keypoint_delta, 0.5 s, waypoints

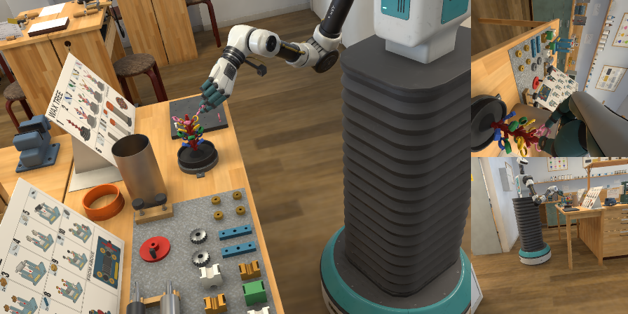R -193 624 1066, -81 57 -12, 14 0 -99, 5, tips 15 33 125, 15 63 125, 7 44 69, -10 41 61, -21 40 55. Base. Camera 1657, -10 60 79, 99 16 0

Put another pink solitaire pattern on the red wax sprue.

R499503500501499494499499505t501505498i501495499m500500500r500499500l500500501 B500500500
